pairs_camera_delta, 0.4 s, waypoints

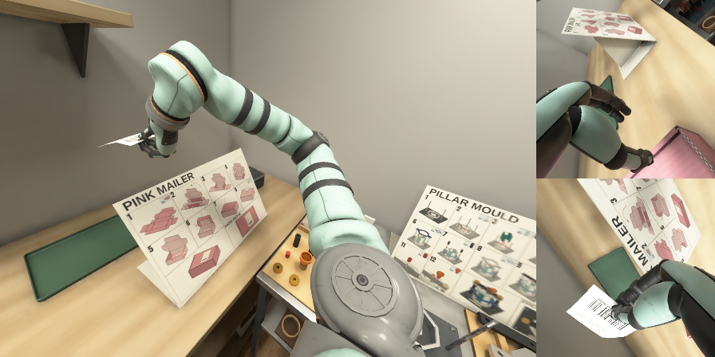R -266 -85 385, -91 -12 40, 9 89 46, 0, tips 13 36 104, 17 43 105, 4 44 105. L -448 294 141, -22 78 59, -37 49 -79, 49, tips 13 -8 104, 17 -70 105, 3 -70 105. Base. Head -54 27. Camera 537, 11 -84 -53

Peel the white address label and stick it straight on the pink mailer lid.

R: position x=-46 y=+60 z=-78 rotation rx=-0.3 ry=-1.3 rz=-1.9 thumb thumb_x=+3 thumb_y=+19 thumb_z=-8 index index_x=-1 index_y=-14 index_z=-7 middle middle_x=+0 middle_y=-6 middle_z=-3 | L: position x=+0 y=+0 z=+0 rotation rx=+0.1 ry=+0.0 rz=+0.0 grip=-1 thumb thumb_x=+0 thumb_y=+0 thumb_z=+0 index index_x=+0 index_y=+0 index_z=+0 middle middle_x=+0 middle_y=+0 middle_z=+0 | base forward=+0 left=+0 turn_left=+0.0
